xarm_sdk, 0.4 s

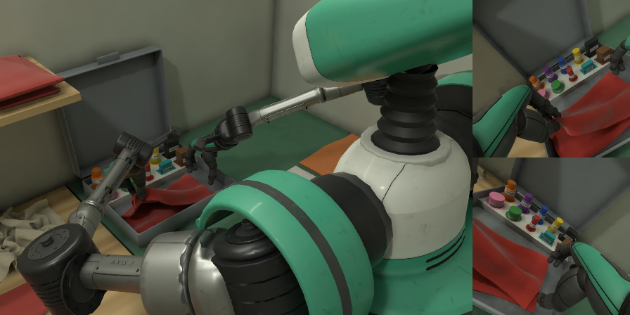R 627 -113 57, 5 7 -100, 100 6 5, 58, tips 15 11 124, 24 83 126, 7 83 125, -10 40 66, -21 39 60. L 620 75 96, -1 -15 -99, -100 1 0, 0, tips 15 -36 125, 25 -50 126, 6 -50 126, -10 -43 56, -22 -42 51. Base. Camera -194 457 789, 63 -53 -56, -64 -77 0
right.set_servo_cartesian([627.4, -113.0, 56.8, 177.2, -3.6, 93.7])
right.set_gripper_position(510)
right.move_thumb(15.0, 10.6, 124.5)
right.move_index(23.8, 83.4, 125.6)
right.move_middle(6.6, 83.0, 124.9)
right.move_ring(-10.0, 39.8, 66.1)
right.move_little(-21.4, 39.1, 59.5)
left.set_servo_cartesian([619.6, 75.3, 95.6, 179.7, -8.7, -90.6])
left.set_gripper_position(0)
left.move_thumb(14.6, -35.7, 124.6)
left.move_index(25.3, -50.0, 125.7)
left.move_middle(6.0, -49.8, 125.8)
left.move_ring(-10.1, -42.7, 55.7)
left.move_little(-22.0, -41.8, 50.8)
base.move(0.0, 0.0, 0.0)

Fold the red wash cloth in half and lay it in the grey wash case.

right.set_servo_cartesian([624.8, -106.9, 57.4, 177.3, -5.5, 93.7])
right.set_gripper_position(376)
right.move_thumb(15.0, 16.1, 124.5)
right.move_index(23.8, 73.0, 125.6)
right.move_middle(6.6, 73.1, 124.9)
right.move_ring(-10.1, 39.7, 66.1)
right.move_little(-21.2, 39.1, 59.6)
left.set_servo_cartesian([619.6, 75.3, 96.1, 179.7, -8.6, -90.6])
left.move_thumb(19.1, -71.4, 107.2)
left.move_index(18.3, -31.5, 117.4)
left.move_middle(4.8, -33.1, 115.2)
left.move_ring(-10.6, -42.2, 55.8)
left.move_little(-21.4, -41.5, 51.3)
base.move(0.1, 0.0, 0.0)
